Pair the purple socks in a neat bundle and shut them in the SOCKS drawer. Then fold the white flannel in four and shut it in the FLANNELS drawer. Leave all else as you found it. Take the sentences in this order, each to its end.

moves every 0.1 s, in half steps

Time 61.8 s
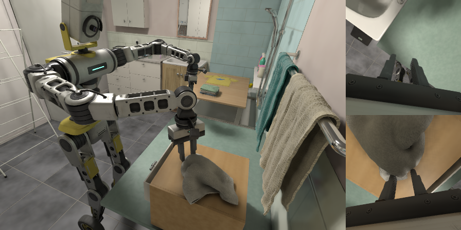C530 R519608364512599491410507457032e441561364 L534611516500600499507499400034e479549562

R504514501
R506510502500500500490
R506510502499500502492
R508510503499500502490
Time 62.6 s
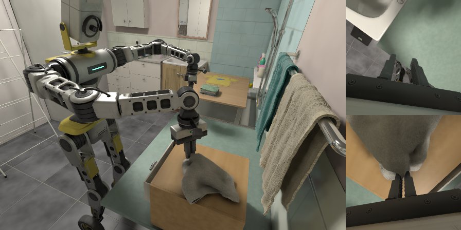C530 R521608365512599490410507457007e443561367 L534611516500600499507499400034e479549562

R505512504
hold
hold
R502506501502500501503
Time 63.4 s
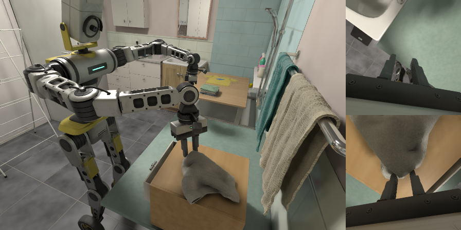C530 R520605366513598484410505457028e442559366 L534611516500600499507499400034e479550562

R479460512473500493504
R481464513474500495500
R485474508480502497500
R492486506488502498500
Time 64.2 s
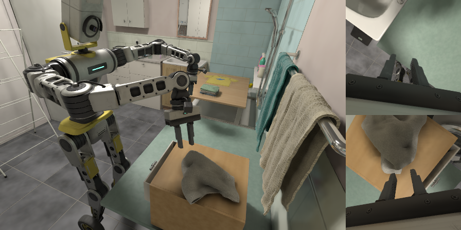C530 R517598368517593467410501457032e440555363 L534611516500600499507499400034e479549562

R508502503511518504500
R509504505515526505500
R509504505517530506500
R511504504520530505500
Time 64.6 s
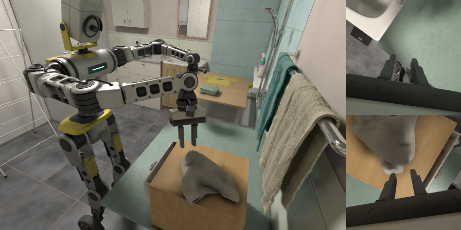C530 R519599369507597476403501476032e444555368 L534611516500600499507499400034e479549562

R511502504518528504500
R509502503515526505500
R507502504513522504500
R504502501508514503500
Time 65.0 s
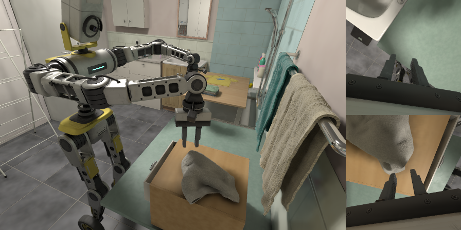C530 R520599370501599486400500494032e448554376 L534611516500600499507499400034e479549562

R502502501
hold
hold
R502500501492504493500
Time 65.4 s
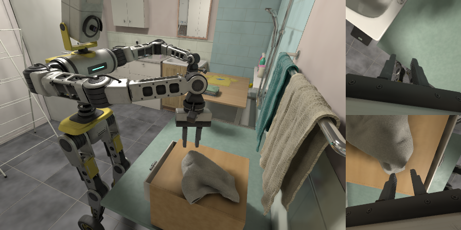C530 R521599370501599486400500495032e449554377 L534611516500600499507499400034e479549562

R502502501486508485500
R502504501482510479500
R501506503478512478500
R503506503476512477500
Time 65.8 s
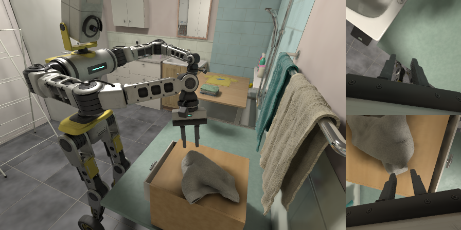C530 R521600371514595471401515502032e445556369 L534611516500600499507499400034e479549562

R501508503480512478500
R500520494486508485500
R499534483494504492500
R500536481
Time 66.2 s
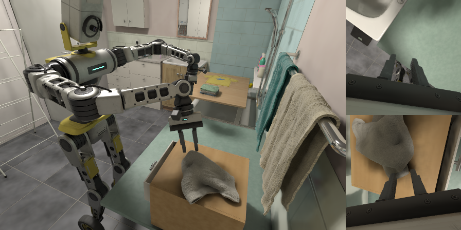C530 R521605369521590462403525505032e442559366 L534611516500600499507499400034e479549562

R499530483500500500500
R499524491
R499516496500500500492
R503512497
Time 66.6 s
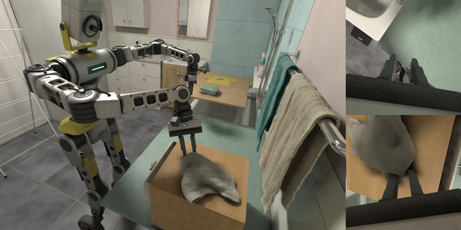C530 R521608367521590462403525505024e441561365 L534611516500600499507499400034e479549562

R508510496500500500493
R510510497
R511506498500500500491
R513506498
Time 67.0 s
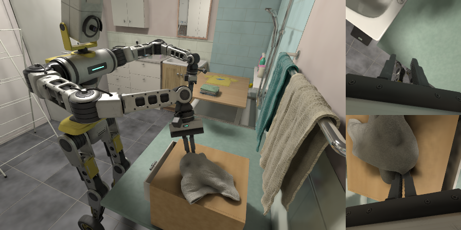C530 R522609367521590462403525505007e442561366 L534611516500600499507499400034e479549562

R511504499500500500495
R509504499
R509504499
hold
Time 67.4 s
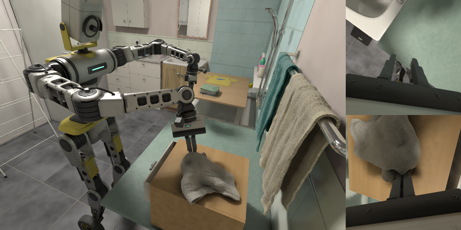C530 R524609367521590461403525505003e443561367 L534611516500600499507499400034e479549562

R504504499
hold
hold
hold
R502488507507510498500
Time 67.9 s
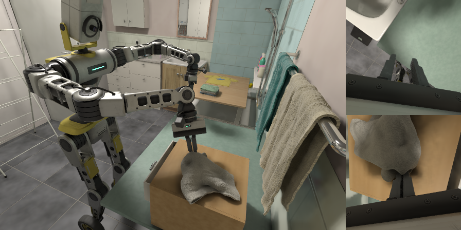C530 R524609367521590462403525506003e443561368 L534611516500600499507499400034e479549562

R505470516516522495500
R507442528529540491500
R509422537537554485500
R511412544541562484500
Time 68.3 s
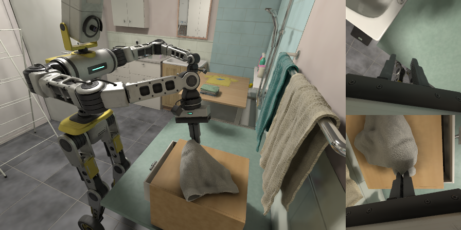C530 R526596373519595476413528541003e446556371 L534611516500600499507499400034e479549562

R511416548541562484500
R511424556539564486500
R509434562537566485500
R509446573534568488500
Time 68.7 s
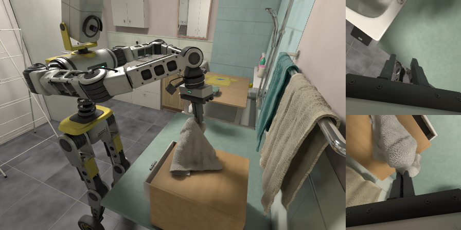C530 R528580385522597494446518582003e448549376 L534611516500600499507499400034e479549562

R509456579531570489500
R510468590530572493500
R509476598530572493500
R510480601527572494500
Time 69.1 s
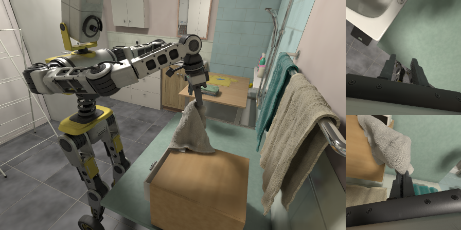C530 R530574405527596502495499600003e451547383 L534611516500600499507499400034e479549562

R510482603527572494500
R506484606527570494500
R503484609527566494500
R501484610528556493500
